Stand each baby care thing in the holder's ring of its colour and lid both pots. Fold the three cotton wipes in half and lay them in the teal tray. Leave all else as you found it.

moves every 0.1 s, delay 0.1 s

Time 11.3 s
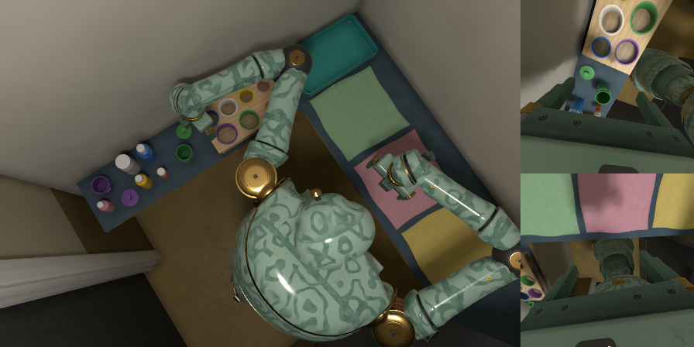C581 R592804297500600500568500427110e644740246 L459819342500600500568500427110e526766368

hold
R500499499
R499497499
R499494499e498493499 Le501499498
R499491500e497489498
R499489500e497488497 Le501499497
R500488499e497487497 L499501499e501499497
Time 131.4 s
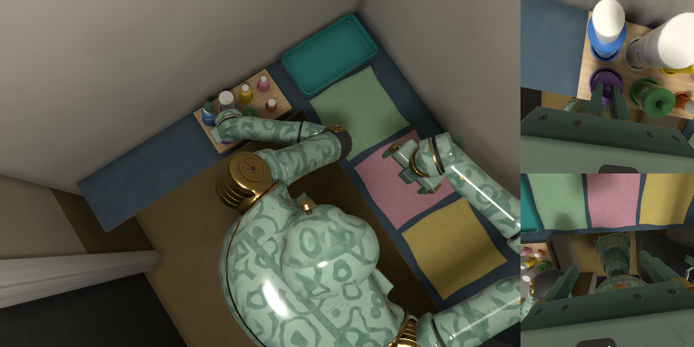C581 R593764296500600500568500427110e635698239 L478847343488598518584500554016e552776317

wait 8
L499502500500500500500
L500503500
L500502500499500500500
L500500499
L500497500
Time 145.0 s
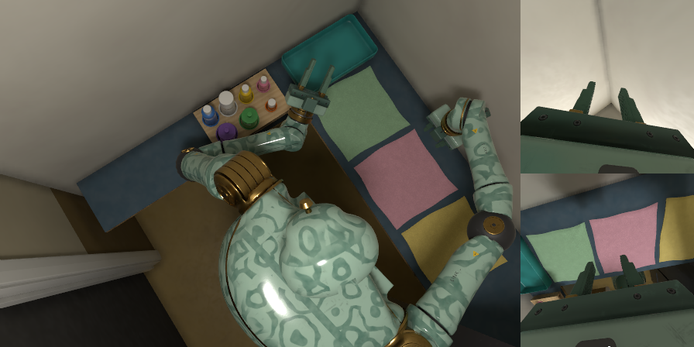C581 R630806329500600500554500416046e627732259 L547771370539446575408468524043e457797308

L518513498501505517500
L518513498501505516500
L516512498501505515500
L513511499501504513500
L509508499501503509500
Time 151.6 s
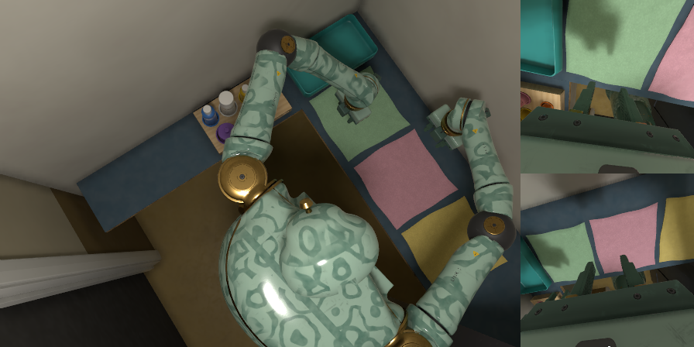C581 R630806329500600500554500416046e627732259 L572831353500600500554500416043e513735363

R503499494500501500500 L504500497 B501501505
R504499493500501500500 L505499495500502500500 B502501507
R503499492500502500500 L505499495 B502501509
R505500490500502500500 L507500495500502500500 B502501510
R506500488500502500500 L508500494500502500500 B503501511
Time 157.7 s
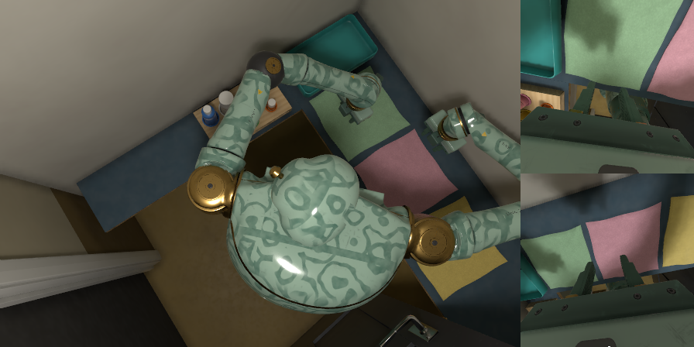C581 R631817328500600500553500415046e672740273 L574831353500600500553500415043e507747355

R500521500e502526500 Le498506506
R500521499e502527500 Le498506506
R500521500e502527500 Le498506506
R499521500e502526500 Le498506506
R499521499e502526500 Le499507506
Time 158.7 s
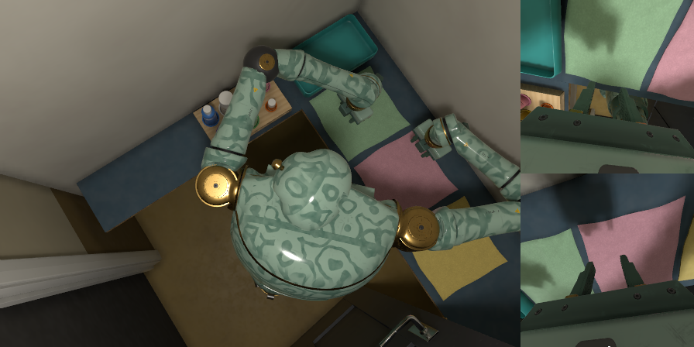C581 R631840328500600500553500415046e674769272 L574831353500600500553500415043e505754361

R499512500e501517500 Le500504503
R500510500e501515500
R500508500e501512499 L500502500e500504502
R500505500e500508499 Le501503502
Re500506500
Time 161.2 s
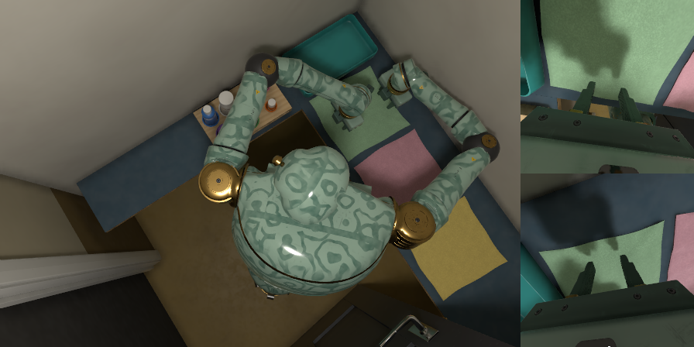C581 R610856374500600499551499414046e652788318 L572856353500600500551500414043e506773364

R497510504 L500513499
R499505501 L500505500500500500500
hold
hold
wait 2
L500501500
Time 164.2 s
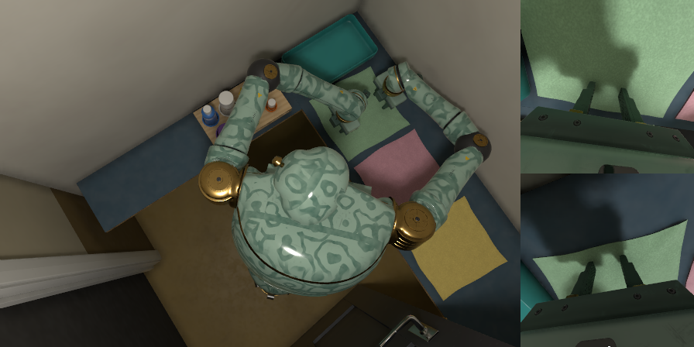C581 R610863375500600500550501413044e650792318 L572863353500600500551500414043e507778364

R500503499
hold
R500502500500500500495 L500502500500500500495
hold
hold
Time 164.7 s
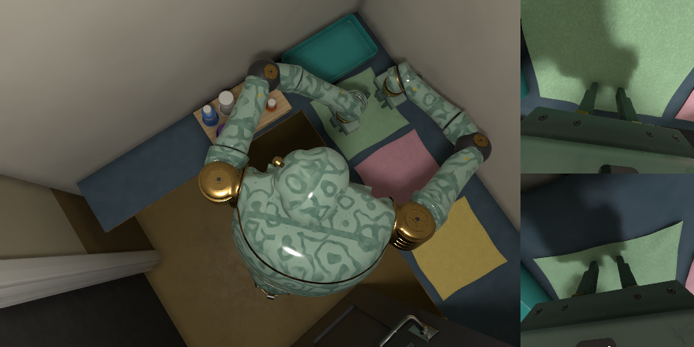C581 R610863375500600500550500413033e650792318 L572863353500600500550500414033e507778364

R499503500
R499503500500500500494 L499502501500500500494
hold
R500502500
hold
R500503500500500500494 L499503500500500501494
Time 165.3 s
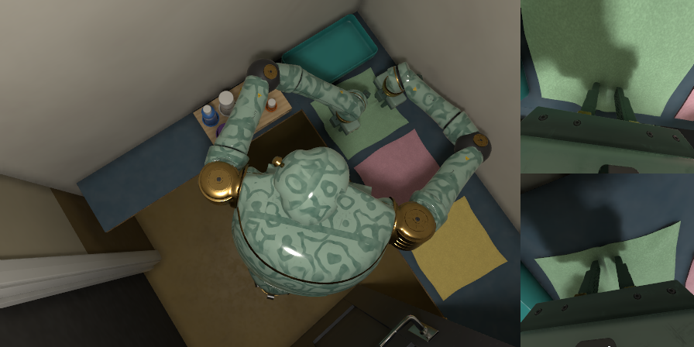C581 R610863375500600500550500413028e650792318 L572863353501600500550499414028e506778364

hold
L499502500
R500502500
R500502500500500500494 L499502500500500500495
hold
R500500500 L500500500
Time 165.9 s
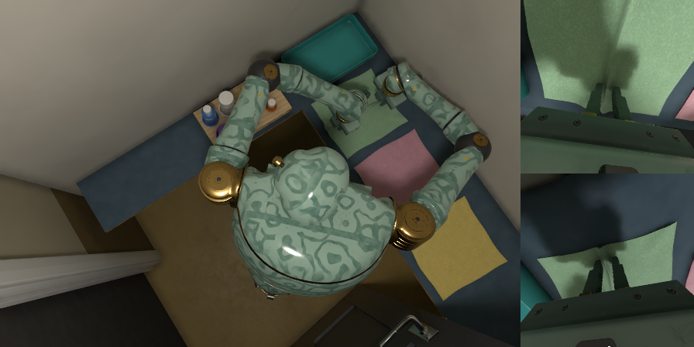C581 R610863375500600500550500413018e650792318 L572863353500600500550500414019e507778364

hold
hold
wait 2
R500500500500500500491 L500500500500500500491
R500501500500500500491 L500501500500500500491
R500502500500500500495 L500501500500500500491
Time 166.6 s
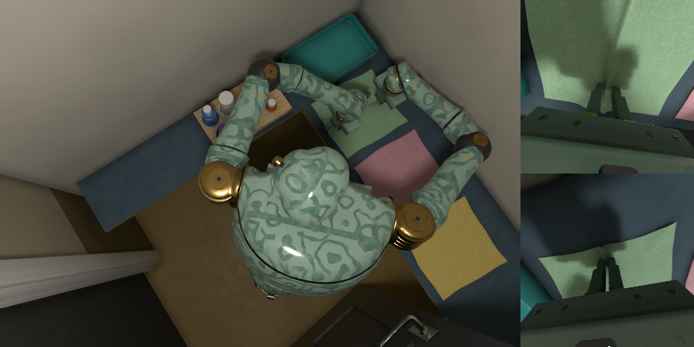C581 R610863375500600500550500413007e650792318 L572863353500600500550500414018e507778364

L500502500
hold
hold
R500502500 L500502500500500500495
L500502500500500500495
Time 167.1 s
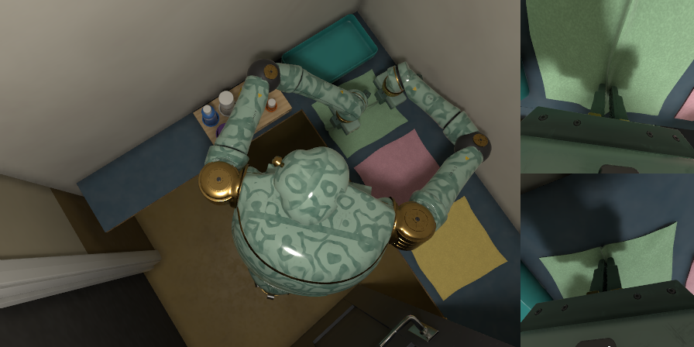C581 R610863375500600500550500413003e650792318 L572863353500600500550500414004e507778364

hold
R500503500
hold
R500502499 L500502500500500500490
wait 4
R500500500 L500499500
R500497500 L500496500
R500491500 L500491500
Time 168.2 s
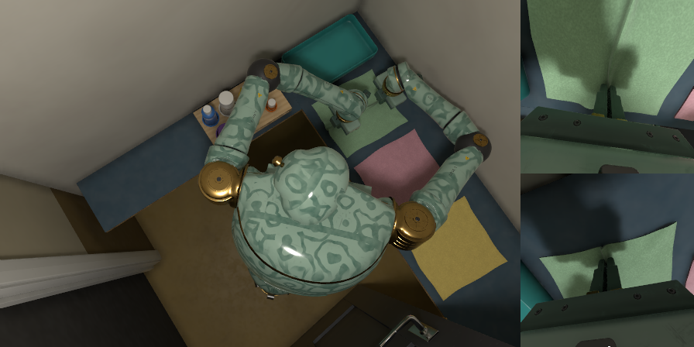C581 R610863375500600500550500413003e650792318 L572862353500600500550500414003e507778364

R500486499 L499486500
R500481499 L499481500
R500478499 L500478499
R500476500 L500476499
R500476500 L500476499
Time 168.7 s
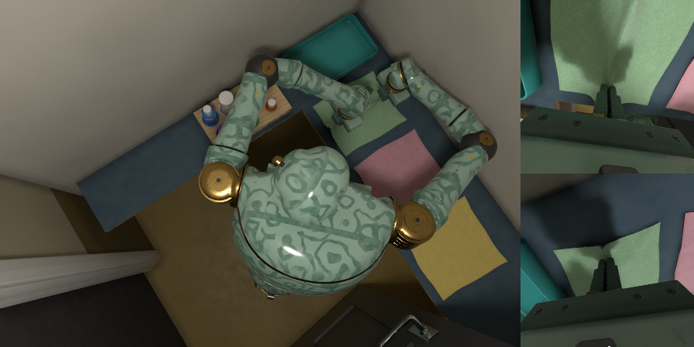C581 R610853375500600500550500413003e652786318 L572852353500600500550500414003e505771365

R500476500 L500476499
R500477499 L500477500
R500476500 L500477500
R499476500 L500477500
R499477499499500500500 L500476500
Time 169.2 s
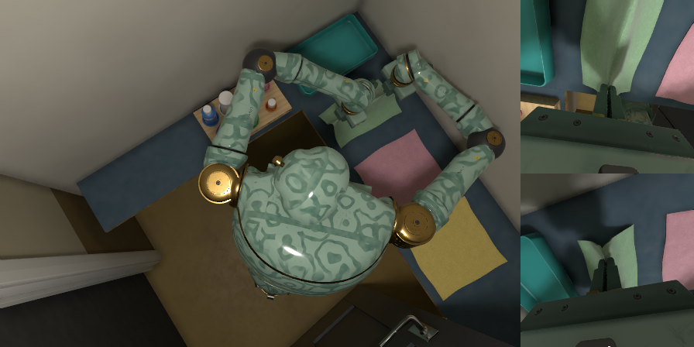C581 R610840375500600500550500413003e653779318 L572839353500600500550500414003e504762364

R500477499 L500476499
R500477500 L500477499
R500477500 L500477500
R500480500 L500480500
R500484499 L500484499
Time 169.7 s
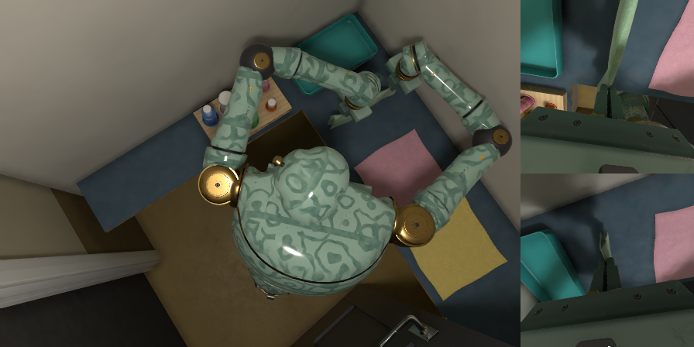C581 R610828375500600500550500413003e653773318 L572828353500600500550500414003e503755363

R500489499 L500489499
R500492500 L500493500
L500496500
hold
hold
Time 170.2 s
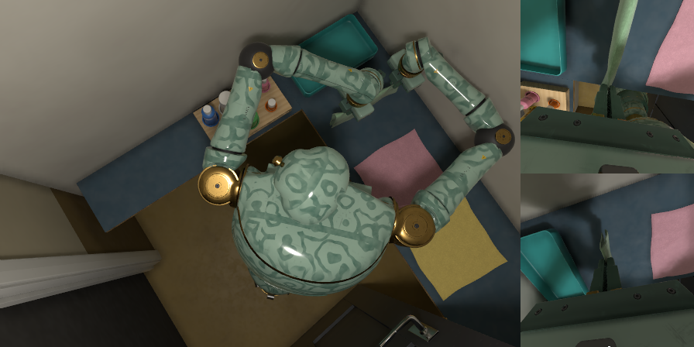C581 R610824375500600500550500414003e653770318 L572824353500600500550500414003e502752363

hold
hold
hold
hold
hold
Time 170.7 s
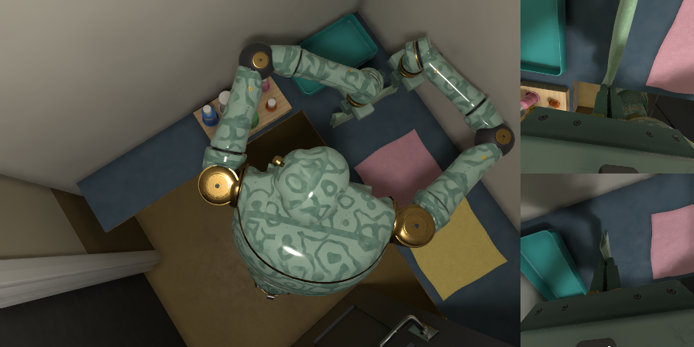C581 R610824375500600500550500414003e653770318 L573824353500600500550500414003e502752363

hold
hold
hold
hold
hold
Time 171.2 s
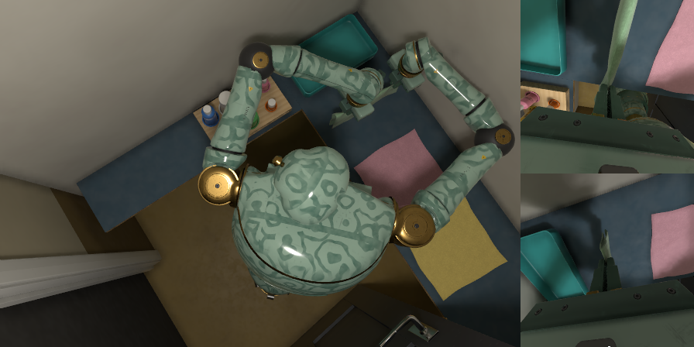C581 R610824375500600500550500414003e653770318 L573824353500600500550500414003e502752363

hold
R499499501 L499499500501500500500
R498498503501500500500 L498499502
R496496506502500501500 L496498505502500501500
R494495509503499501500 L494496509503500502500
R492495512504499502500 L493495513504499502500
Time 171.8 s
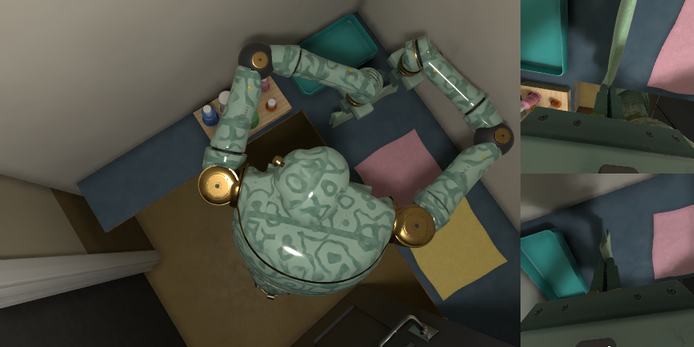C581 R608823378499600501550502414003e652770319 L571823355499600502550502414003e502751363

R490495515505500503500 L491495516505499503500
R489495519506500503500 L489495519506500504500
R487495522507499503500 L487494522507500504500
R486495525508499504500 L486495525508499505500
R485496526509499505500 L485497526508499505500
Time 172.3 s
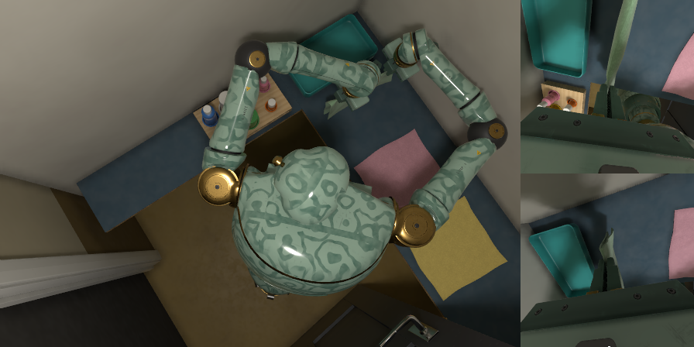C581 R603821386494599510551511415003e649771323 L567821364494599511550513415003e500748362

R486498527509499506500e491513507 L486498527509499505500
R486499527509500506500 L486498526509499505500
R485500527509500505500 L486499526509500506500
R485499527509499505500 L486499525508500505500
R485499527510499505500 L486499525509499505500
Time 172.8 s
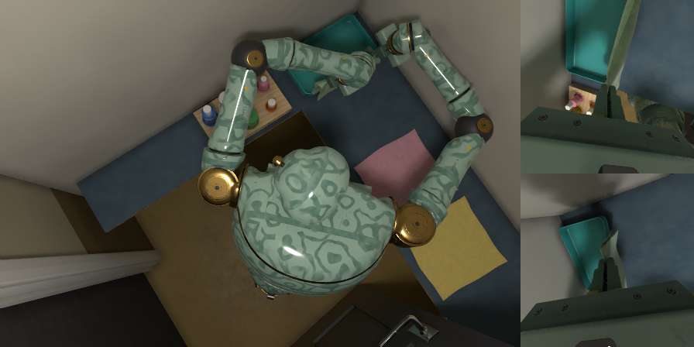C581 R595820403484595526550530419003e641776328 L558820380483595527549532419003e498746362

R485499527510500505500 L487499525509499505500
R485498527509500506500 L487499525509499505500
R485499527509499506500 L487498525508499505500
R485499527509499505500 L486498526508500505500
R486500527509499505500 L486500526509500505500
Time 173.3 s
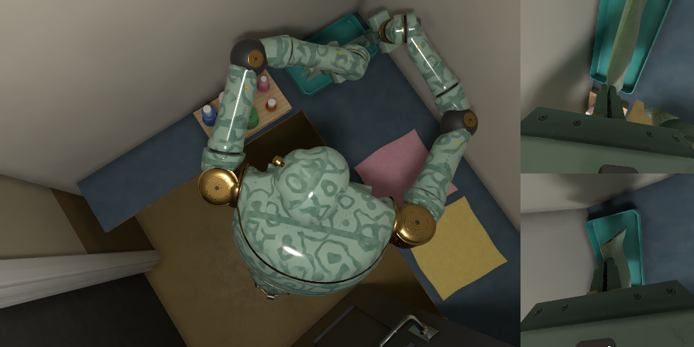C581 R587820417474588540547547426003e633781333 L551820394474588541547548426003e497746362

R486502526509500505500 L485502525509499505500
R486504525509500505500 L486504524509499505500
R486507523509500505500 L486507523508500505500
R487508521508500504500 L487508521507500505500
R488509518507500504500 L489509517506500504500
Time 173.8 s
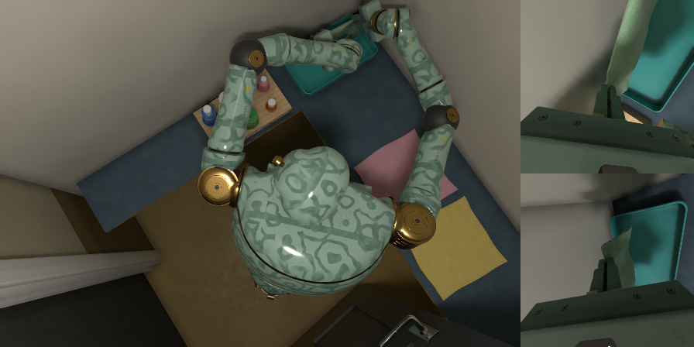C581 R579823431467579552543562434003e623786336 L543822408466578553542563435003e497750364

R490509514506500503500 L491509514505500503500
R492508511504500502500 L493507511504500502500
R495505509503500502500 L494506508503501502500
R496503506503500502500 L495504505
R497502503 L498502503502500501500
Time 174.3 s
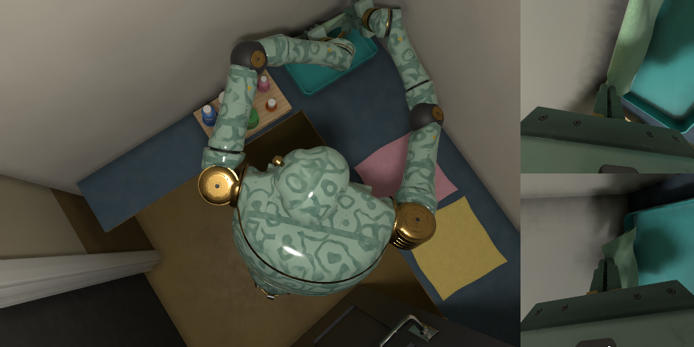C581 R575827438463573557540568439003e617790337 L539827414463572558539569439003e497754365

L499500501
hold
hold
hold
hold
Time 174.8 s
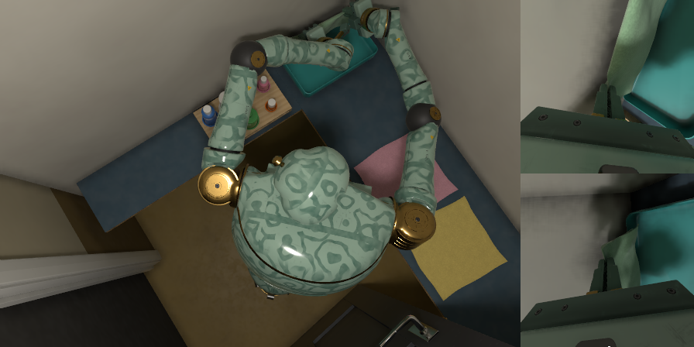C581 R574828438463572558540569440003e617790337 L538827415462572559539570440003e497754365

hold
L500499499
hold
hold
hold
R500499499500500500500 L500500499500500499500
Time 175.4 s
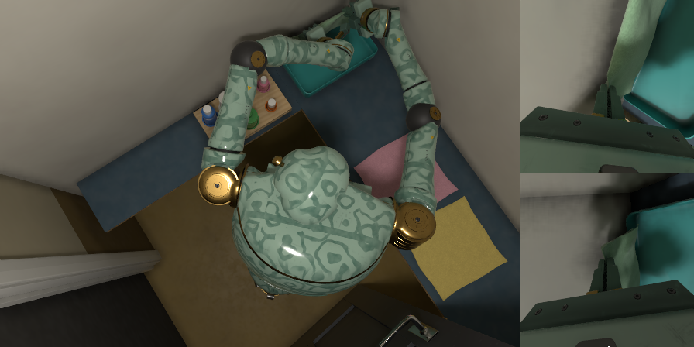C581 R574828438463572558540569440003e617790337 L538827415462572559539570440003e497754365

R501500498499500500500 L501501498499500499500
R502502497498500499500 L502503496497500498500
R503505496497500498500 L503506495496500498500
R502508496496501497500 L503509496496500497500
R502511496495501497500 L502511496495500497500
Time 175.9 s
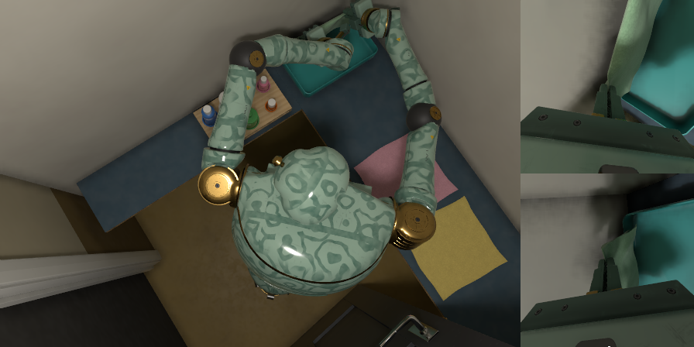C581 R575829437464575555541566437003e616789338 L539829413465575555541566437003e496756365

R503513496495500497500 L501513496495500497500
R503514495496500498500 L502514495496500497500
R503513493496500498500 L504513493497500497500
R505512491496500497500 L506512491497500498500
R506512490496500497500 L506512490496500498500
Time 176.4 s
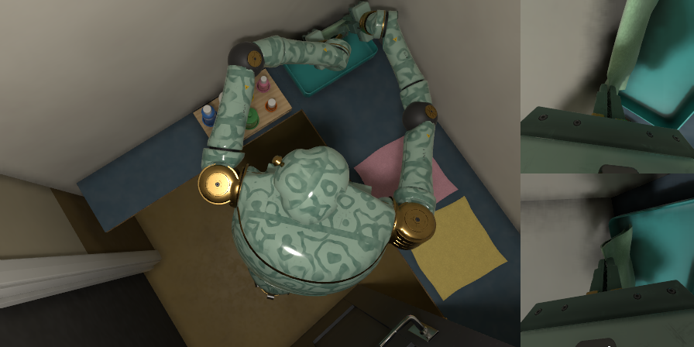C581 R577837435468581549544558432003e615790338 L541837411469581549544558432003e496760366

R506512490497500498500 L506512490496500498500
R506512490497500498500 L506512490496500497500
R506511490496500498500 L506511490497500497500
R506511490496500498500 L506511490497500498500
R506511490496500498500 L506511490496500498500
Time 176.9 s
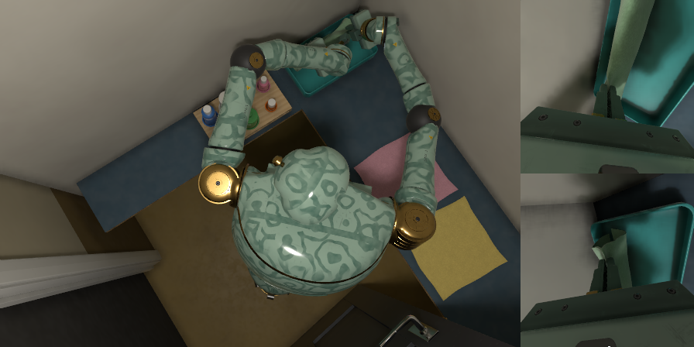C581 R580843430472585544546552428003e618792336 L544843406472585544547552428003e497764366

R506511490496500497500 L506512490496500497500
R506511489496500497500 L506512490496500497500
R506512489495500497500 L506511490495500497500
R506512489494500497500 L506511489495501496500
R506511490494500497500 L506511489495501496500
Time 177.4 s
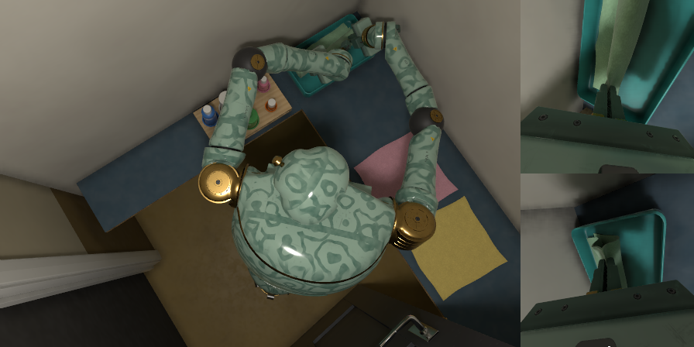C581 R584850424476590537548544424003e620793336 L548850400476590537549544424003e497768367

R506511490495500496500 L506512489494500496500
R506512489494500496500 L506512490494500496500
R507511489494500496500 L506512490494500497500
R505510491495500497500 L505511490495500497500
R505509492495500497500 L505509491496500497500
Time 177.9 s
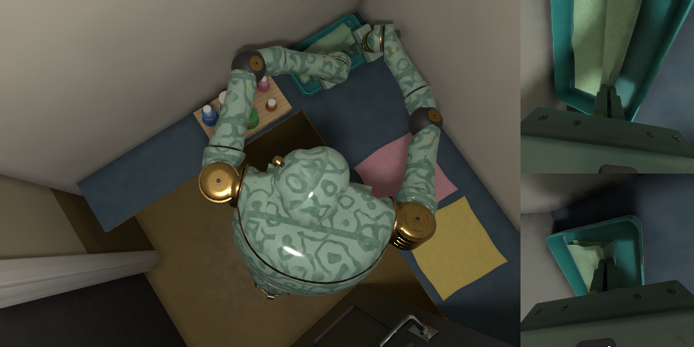C581 R587856419482594528551533420003e619794336 L551857395482595527551532420003e497773367

R504507492496500497500 L504507493496500497500
R503505494497500498500 L503505495497500498500
R502504496498500499500 L502503496498500498500
R501502497498500499500 L501502497
L500502498
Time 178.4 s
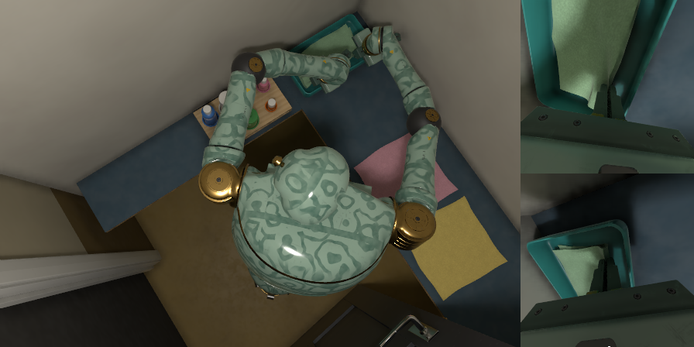C581 R589860416485596522552527419003e618794336 L553860392486597522552526419003e496776367

R500501499 L500501499499500500500
hold
hold
L500500500
hold
L501499499
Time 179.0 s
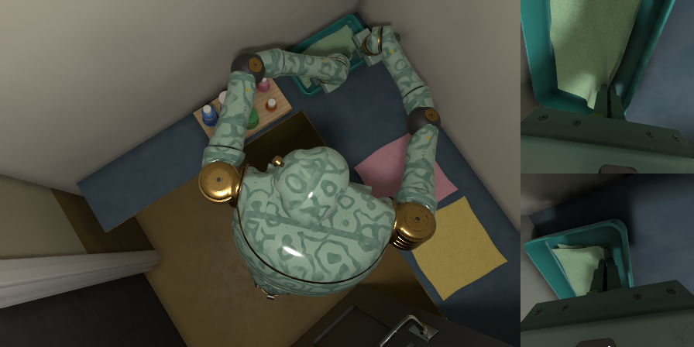C581 R589860416486597522552526418003e618794336 L553860392486597522552526419003e496776367

R501499499
R502497498e505503497 L501497498
R502495497500499499500 L501495497
R502495497 L502495497
R502495498 L501495498
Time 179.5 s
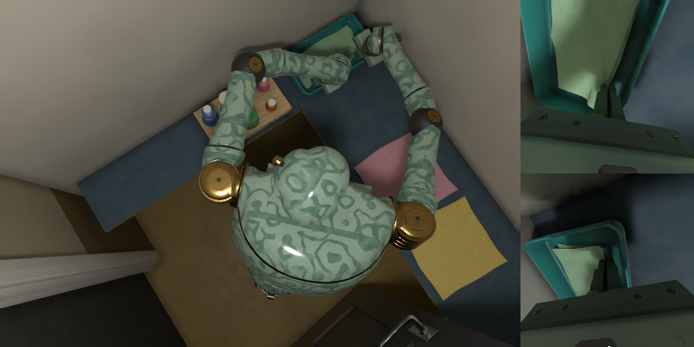C581 R590859415486597522553526419003e620794335 L554859391486597522552526419003e496775367

R502496498500500500500 L501496498
R501497498 L501497499
hold
L500499499
hold
hold
